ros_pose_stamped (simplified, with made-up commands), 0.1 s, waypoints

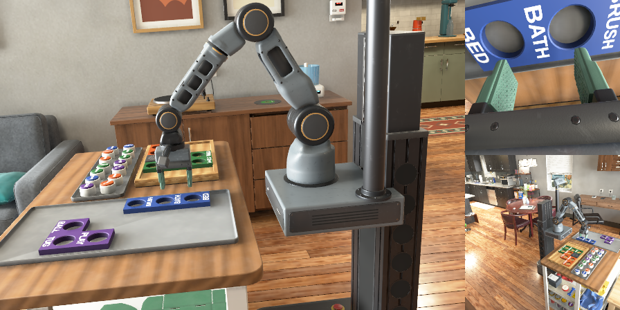R 450 -5 862, 0 0 -100, 100 -2 0, 66. Base. Camera 367 1187 1291, -7 -95 -29, -99 9 -7
pose: {position: {x: 0.4504, y: -0.0047, z: 0.8623}, orientation: {x: 0.713, y: 0.701, z: 0.000, w: 0.002}}
gripper: {position: 0.0661}
base: {forward: 0.0000, left: 0.0000, turn_left: 0.000}

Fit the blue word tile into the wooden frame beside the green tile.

pose: {position: {x: 0.4482, y: 0.0141, z: 0.8577}, orientation: {x: 0.710, y: 0.704, z: -0.001, w: -0.003}}
base: {forward: -0.0001, left: 0.0000, turn_left: -0.001}
